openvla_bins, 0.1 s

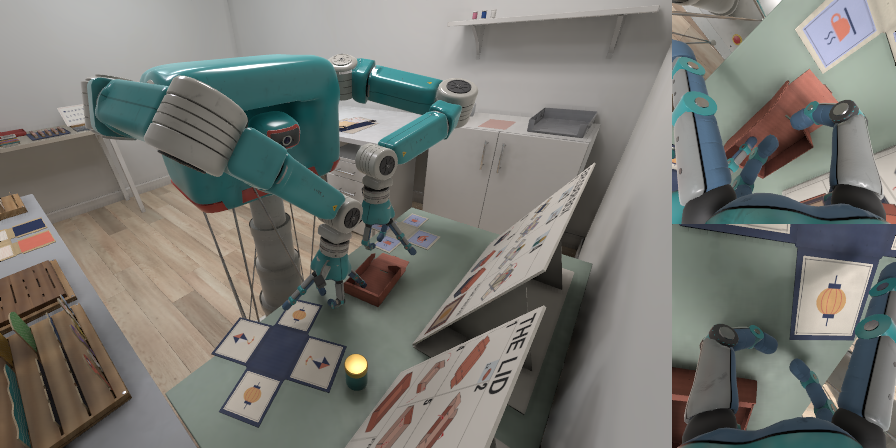R -21 167 680, -13 90 42, -50 -43 75, 22, tips 0 -18 111, 96 0 109, 0 17 111, -98 0 106. L 100 51 765, 7 86 50, 57 -44 69, 22, tips 0 18 111, 93 0 111, 0 -17 111, -95 0 109. Base. Camera 508, -5 -85 -52

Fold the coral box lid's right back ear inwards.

128 128 128 128 128 128 44 128 128 128 128 128 128 128 128 128 128 128 128 142 131 124 118 136 115 45 128 128 128 128 128 128 128 128 128 128 128 128 128 128 128
